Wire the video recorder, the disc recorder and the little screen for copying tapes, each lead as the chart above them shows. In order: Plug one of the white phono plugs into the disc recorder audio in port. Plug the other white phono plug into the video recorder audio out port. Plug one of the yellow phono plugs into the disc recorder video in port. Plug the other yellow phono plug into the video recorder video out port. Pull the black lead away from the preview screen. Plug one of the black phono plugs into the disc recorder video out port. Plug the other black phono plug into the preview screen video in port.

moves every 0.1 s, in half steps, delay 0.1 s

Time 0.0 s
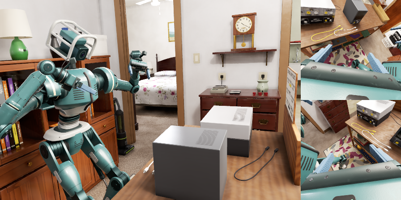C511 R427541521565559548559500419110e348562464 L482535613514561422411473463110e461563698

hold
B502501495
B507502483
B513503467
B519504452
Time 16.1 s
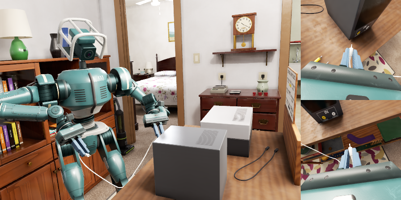C511 R430597469560572465450500414011e326541469 L510597499524572435406500466011e512594599

hold
hold
hold
hold
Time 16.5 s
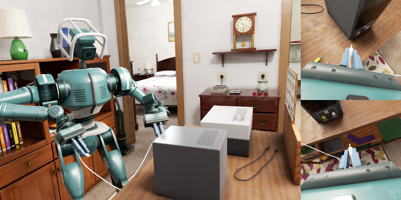C511 R430597469560572465450500414011e326541469 L510597499524572435406500466011e512594599

hold
hold
B500500503
B501500511
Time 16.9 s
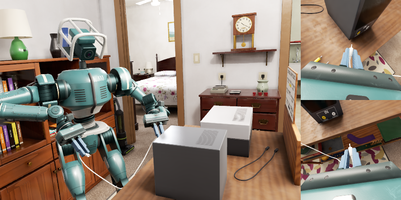C511 R431597469560572465450500414011e326541469 L510597499524572435406500466011e512594599

B503500522
B504501533
B505501544
B507502554
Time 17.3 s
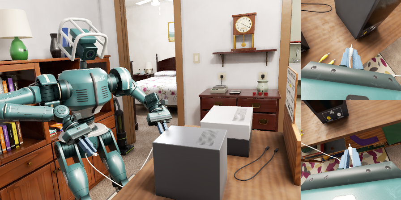C511 R440597470563572470456500410011e334541464 L517597506529572437409500459011e511594605

B508502562
B508502569
B509502574
B509502578
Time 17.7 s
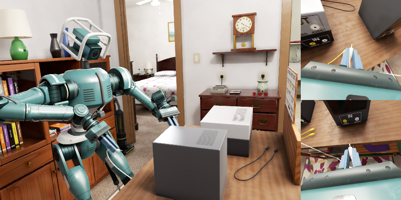C511 R463597478567572482474500403011e358541452 L532597528540572443418500442011e508594622

B510502579
B510502580
B510502578
B509502574
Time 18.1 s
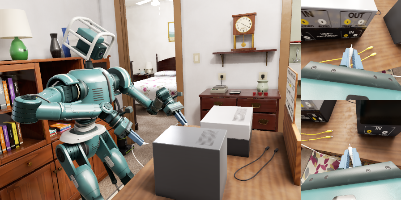C511 R489597492570572499498500400011e393541443 L544597557552572454434500425011e499594643

B508502568
B507502561
B506502553
B505501544
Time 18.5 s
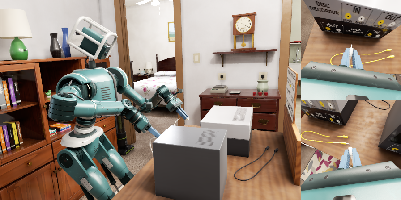C511 R508597509569572512518500402011e425541442 L549597584560572465450500413011e487594660

B504501533
B503500521
B502500510
hold
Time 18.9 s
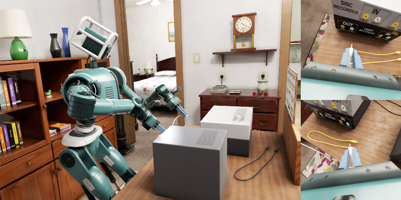C511 R515597518567572518526500403011e440541444 L549597595563572471458500409011e479594667

hold
hold
hold
hold
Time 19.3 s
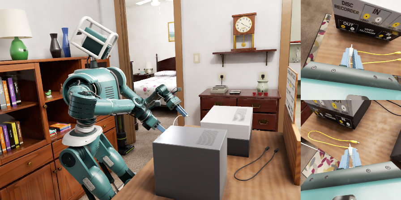C511 R515597518567572518526500403011e441541444 L549597595563572471458500409011e479594667

hold
hold
hold
hold
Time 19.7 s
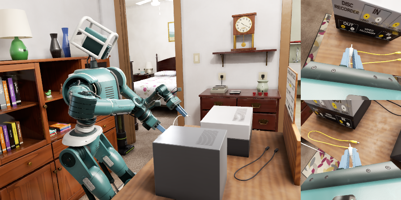C511 R515597518567572518526500403011e441541444 L549597595563572471458500409011e479594667

hold
L518526491
L539554482
L552572476
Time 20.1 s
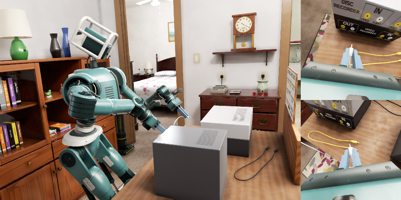C511 R515597518567572518526500403011e441541444 L552601594563572471458500409011e479594666

L555572475
L548564479
L537548482
L520526491
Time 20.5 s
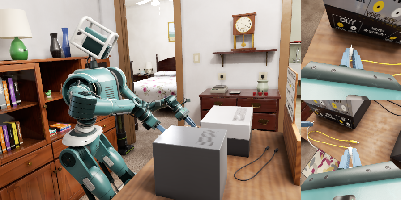C511 R515597518567572518526500403011e441541444 L563615589563572471458500409011e480598660

hold
L500500500500498500500
L500500500
hold
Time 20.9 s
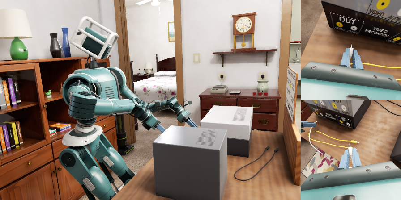C511 R515597518567572518526500404011e441541444 L564617589563572472459500409011e481598658

hold
hold
hold
L501500502
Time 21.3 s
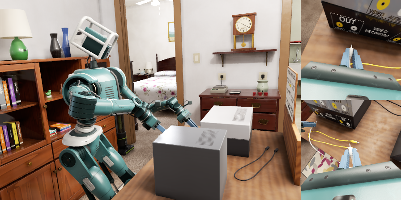C511 R515597518567572518526500403011e441541444 L564617589563572472459500409011e481598658

hold
hold
hold
hold
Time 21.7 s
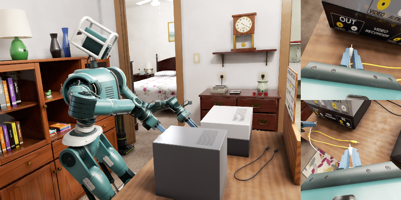C511 R515597518567572518526500403011e441541444 L564617589563572472459500409011e481598658

L523498492499500498500
L543494484
L549494481497502497500
L541496483
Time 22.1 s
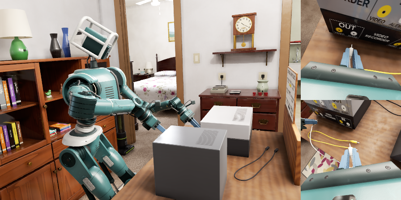C511 R515597518567572518526500403011e441541444 L570617587564571471459500409011e483597655

L532496487
L524496489
L519498493
L517498493499500498500
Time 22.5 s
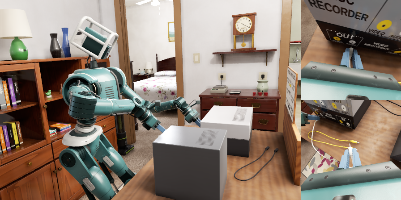C511 R515597518567572518526500403011e441541444 L577616584564571470458499409011e487596650

L515500494
L513500494
L512498497
hold
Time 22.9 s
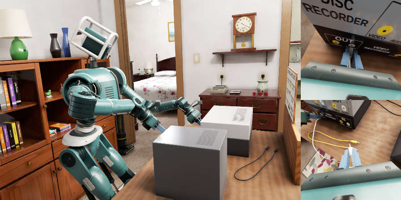C511 R515597518567572518526500403011e441541444 L579616583564571470458499409011e489595648

hold
hold
L508498498
L513498494
L516498492
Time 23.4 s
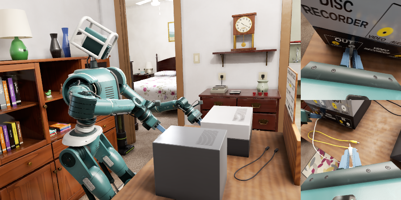C511 R515597518567572518526500404011e441541444 L580616582564571470458499409011e490594648

L520500491
L521500492
L517500493
hold
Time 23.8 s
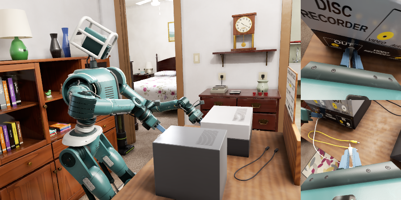C511 R515597518567572518526500404011e441541444 L581616582563571470458500409011e491594646

hold
L511500495
L506500498
L502500499
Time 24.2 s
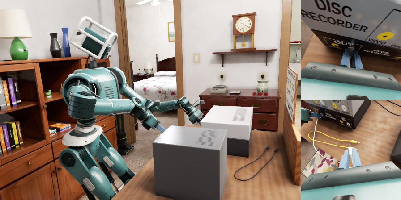C511 R515597518567572518526500403011e441541444 L581616582564571470458500409011e491593646

L500500500
L498500501499500498500
hold
hold
L500498500500500500522
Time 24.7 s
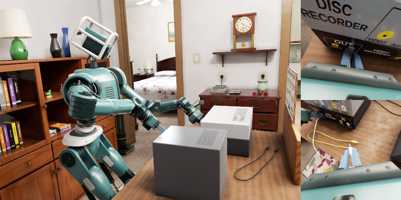C511 R515597518567572518526500403011e441541444 L581616582565570470458500409011e490594647

hold
hold
hold
hold
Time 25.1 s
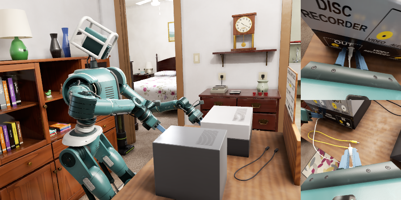C511 R515597518567572518526500403011e441541444 L581616582565570470458500409033e490594647

hold
L491488504
L474468511
R510498514500504500500 L458448519
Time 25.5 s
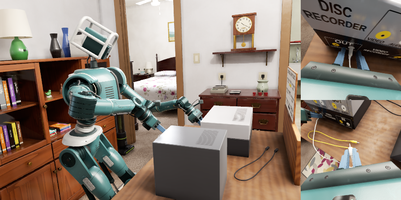C511 R515597518567572518526500404011e441541444 L580614582565570470458500409033e490594647

R528498536500514500500 L441440528
R544498557500522500500 L433438534499504502500
R554498571500526500500e620504572 L432438539499510502500
R560496577500530500500 L433438543501516502500
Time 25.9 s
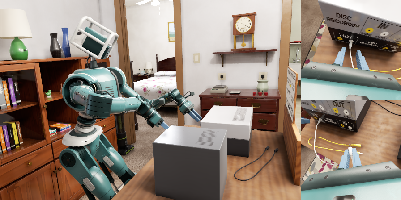C511 R522597526569572511515501401011e454543450 L567601589564570469456499410033e487593656

R562494579500530500500 L436438546502522501500
R558496580500530500500 L439438549501526502500
R558496580500530500500e582506613 L439436551501526502500e476466566
R558496580500530500500e570504618 L441436551501528502500e475464560
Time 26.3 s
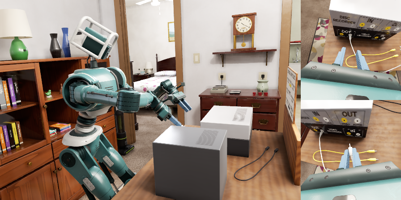C511 R535596543569572495493500400011e478544470 L553588599558571459443500418033e483588671

R560496579500530500500e556504620 L441436549501530502500
R556496578500528500500 L441436551501530502500
R553496575500526500500 L439434551502528501500
R548496566500524500500 L441434551502528501500
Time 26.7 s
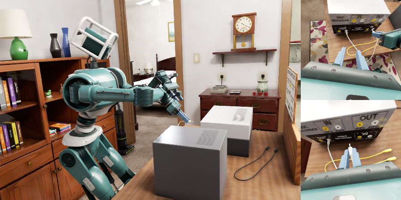C511 R548596560566572480471500404011e491545496 L541574610548571449427500432033e477580684

R540498551500520500500 L444438548501528502500
R526498535499512498500 L451446542501524502500
R512500513 L459456534501520502500
L473470522501514502500
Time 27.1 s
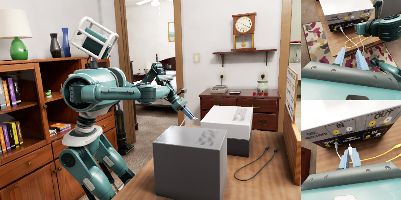C511 R555595570563572471459499409011e494547515 L529561619538572442416500446033e470571694

hold
L499498502
hold
R500500500
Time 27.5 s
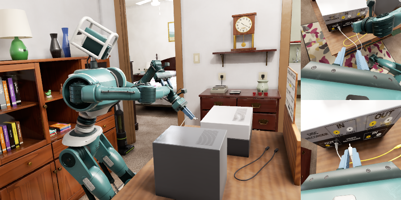C511 R555595569564572471459500409011e494547515 L527559621534572440413500450033e469568695

R511500493502500501500
R528500480502502501500 L500500500
R538502471
R537502474501500502500
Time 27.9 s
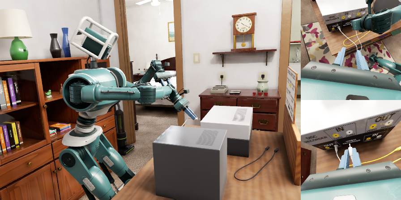C511 R559595567563573472458500409011e494547514 L527559621534572440413500450033e469568695

R532500479
R525498485
R520500489
R518500491
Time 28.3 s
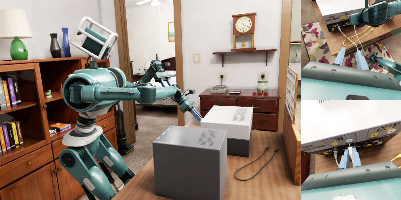C511 R565595562562573472459500409011e494547513 L527559621534572440413500450033e469568695

R516500492
R513500494
R509500496
R507498496
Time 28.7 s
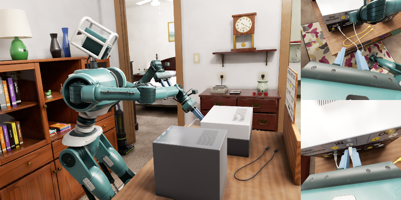C511 R568596561562573472459500409011e494547514 L527559621534572440413500450033e469568695

hold
hold
R511500495
R517500493
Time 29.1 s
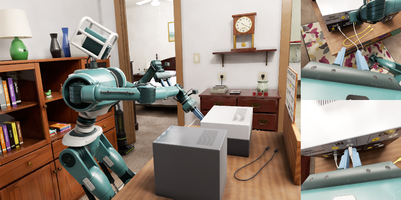C511 R568596561562574472459500409011e494547514 L527559621534572440413500450033e469568695

R519500493
R520500491
R522500490
R522500490501500496500
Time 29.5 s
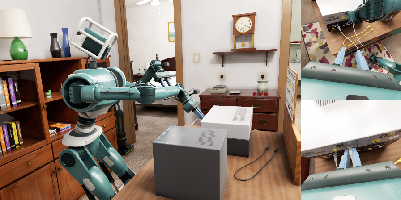C511 R569596560561574472458500409011e494547515 L526559621535572440413500450033e469568695

hold
hold
R511500495
R505500497
R502500499
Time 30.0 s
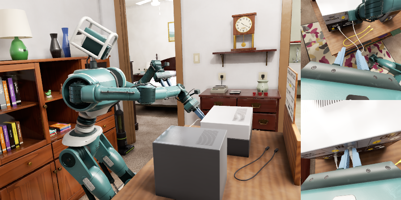C511 R570596560561574472458500409011e494547514 L526559621535572440413500450033e469568695

R498500501
hold
hold
hold
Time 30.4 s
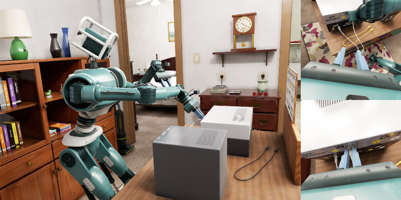C511 R570596560562573472459501409011e494547514 L527559621534572440413500450033e469568695

R498498501500500500522
hold
hold
hold
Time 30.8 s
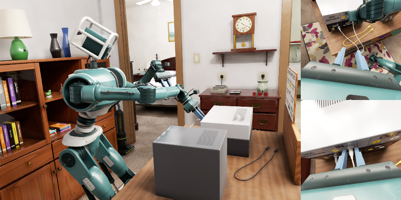C511 R570595560562573472459501409029e494547514 L527559621534572440413500450033e469568695

hold
hold
R491488504
R476462511
R458442519
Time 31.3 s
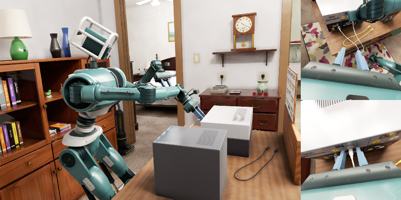C511 R569595560562573472458501409033e494547513 L527559621534572440413500450033e469568695

R443436526
R439442527
R446454523
R465472516
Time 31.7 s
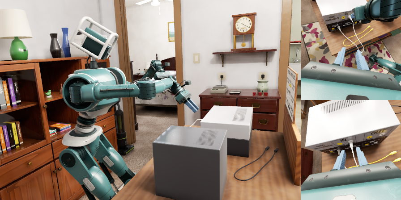C511 R558582565563573472459501409033e494540512 L527559621534572440413500450033e469568695

R484488508
hold
hold
hold
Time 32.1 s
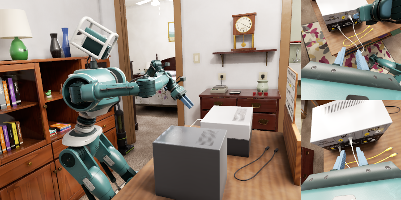C511 R554578567562573472458501409033e494538512 L527559621534572440413500450033e469568695

B500501498
B498506491
B496512481
B494518470
B492523461
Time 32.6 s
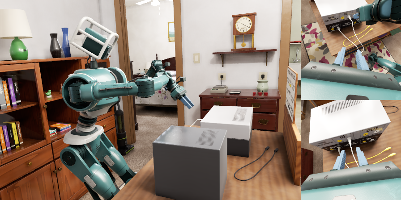C511 R553578566562573471456501410033e492538512 L528559620533572439412500453033e471568696

B491528453
B490532446
B490535442
B489536440
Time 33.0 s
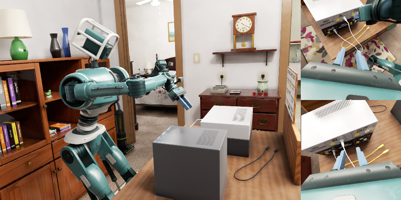C511 R549578559557573463444501417033e481538514 L531559617524572435406500465033e486568699

B489536440
B489535441
B490534444
B491531448
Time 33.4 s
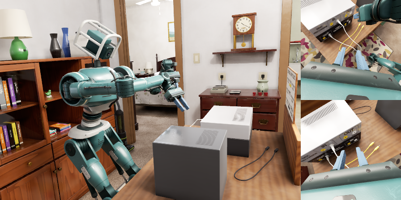C511 R542578552549573453430501428033e467538520 L535559611512572432402500482033e505568701

B492526456
B493521464
B495515473
B497509483
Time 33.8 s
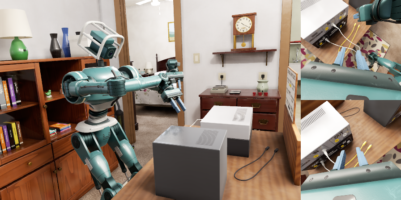C511 R537578547543573447421501438033e458538525 L537559607503572431400500496033e520568699

hold
hold
R499502498500502500500 B500500500
R495518489500512500500
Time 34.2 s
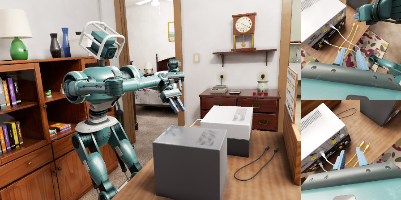C511 R535578545541573445420501441033e456538526 L538559605501572431400500499033e523568698

R488538478500522500500
R484554471498530501500
R481560466498536501500
R481562466498538501500
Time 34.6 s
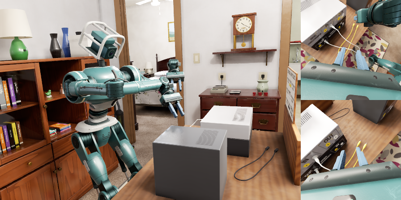C511 R533585541533573440412500453033e457542527 L538559605501572431400500499033e523568698

R481562466500538500500
R481560468500536500500
R480558470498534501500
R483548475498528501500
